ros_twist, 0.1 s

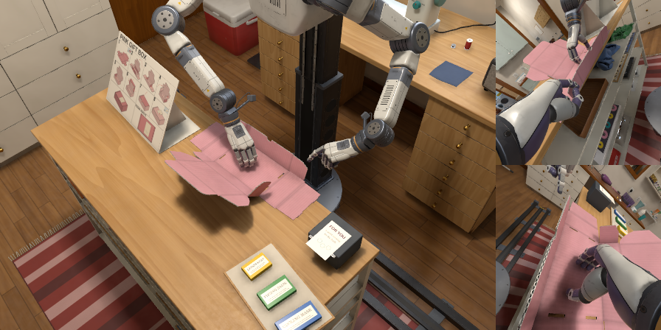R 347 105 858, 0 0 -100, 15 99 0, 55, tips 15 12 125, 21 82 125, 4 82 126, -13 83 122, -28 84 109. L 182 343 881, 19 -16 -97, -75 62 -24, 0, tips 33 -78 94, 29 -110 122, 5 -40 64, -10 -38 59, -22 -37 55. Base. Camera 955 1000 2092, -36 -53 -77, -77 63 -7

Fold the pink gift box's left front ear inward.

right_twist: {linear: {x: 0.000, y: 0.000, z: 0.000}, angular: {x: 0.00, y: 0.00, z: 0.00}}
right_gripper: {position: 0.040}
right_thumb: {thumb_x: 0.000, thumb_y: 0.000, thumb_z: 0.000}
right_index: {index_x: 0.000, index_y: 0.000, index_z: 0.000}
right_middle: {middle_x: 0.000, middle_y: 0.000, middle_z: 0.000}
right_ring: {ring_x: 0.000, ring_y: 0.000, ring_z: 0.000}
right_little: {little_x: 0.000, little_y: 0.000, little_z: 0.000}
left_twist: {linear: {x: -0.006, y: 0.001, z: -0.009}, angular: {x: 0.00, y: 0.00, z: 0.00}}
left_gripper: {position: 0.000}
left_thumb: {thumb_x: 0.000, thumb_y: 0.000, thumb_z: 0.000}
left_index: {index_x: 0.000, index_y: 0.000, index_z: 0.000}
left_middle: {middle_x: 0.000, middle_y: 0.000, middle_z: 0.000}
left_ring: {ring_x: 0.000, ring_y: 0.000, ring_z: 0.000}
left_little: {little_x: 0.000, little_y: 0.000, little_z: 0.000}
cmd_vel: {linear: {x: 0.000, y: 0.000}, angular: {z: 0.00}}
